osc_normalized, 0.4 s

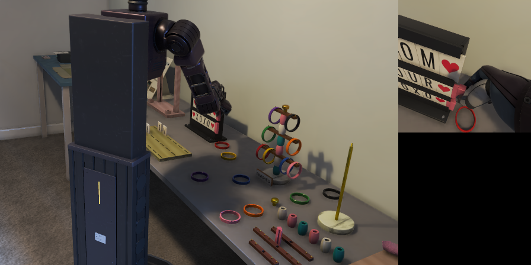R 627 -95 138, 26 35 -90, 78 -62 -1, 4, tips 13 27 105, 13 48 106, 5 38 53, -8 35 47, -18 35 43. Base. Camera -1134 -794 738, 85 39 -35, 44 -90 6

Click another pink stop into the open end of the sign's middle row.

[0.019, 0.028, 0.003, 0.000, 0.000, 0.000, 0.99, 0.000, 0.000, 0.000, 0.000, 0.000, 0.000, 0.000, 0.000, 0.000, 0.000, 0.000, 0.000, 0.000, 0.000, 0.000, 0.000, 0.000, 0.000]
